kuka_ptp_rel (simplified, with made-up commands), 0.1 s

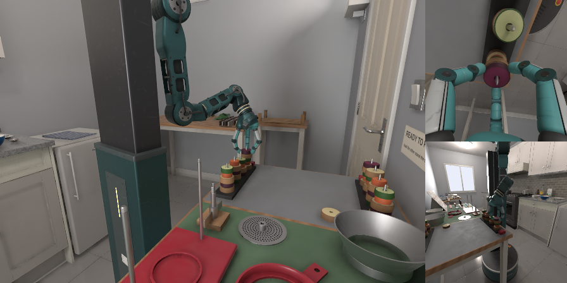R joints 16 -4 114 -39 -97 -113, 338 -143 957, 0 0 -100, 4 100 0, 44, tips 0 -29 151, 27 16 152, -27 15 152. Torso joints 840. Base. Camera -469 -625 1231, 75 62 -25, 64 -77 -2

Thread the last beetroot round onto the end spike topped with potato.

PTP_REL {A1 0.65, A2 0.35, A3 1.34, A4 0.03, A5 -0.92, A6 -1.53}
GRIP(54.6)
SET_thumb({thumb_x 0.0, thumb_y -5.1, thumb_z 0.5})
SET_index({index_x 4.7, index_y 2.4, index_z 0.1})
SET_middle({middle_x -4.5, middle_y 2.3, middle_z -0.1})
